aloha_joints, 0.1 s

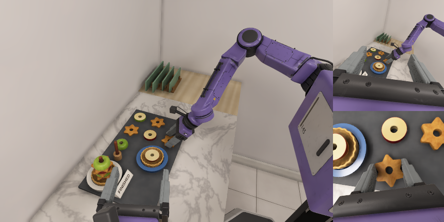R joints 106 29 46 106 35 49 77, 564 -106 33, 56 12 -82, 21 -98 1, 57. L joints 144 62 15 89 53 -84 96, 538 284 332, 21 -98 -7, -98 -21 6, 94. Torso joints 741. Camera 438 504 709, 18 -75 -64, -96 -27 5
[2.517, 1.073, 0.270, 1.550, 0.918, -1.473, 1.683, 1.00, 1.845, 0.513, 0.805, 1.856, 0.619, 0.854, 1.350, 0.60, 0.741]

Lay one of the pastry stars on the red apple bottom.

[2.516, 1.074, 0.270, 1.549, 0.919, -1.474, 1.683, 1.00, 1.905, 0.494, 0.807, 1.863, 0.708, 0.838, 1.300, 0.57, 0.741]
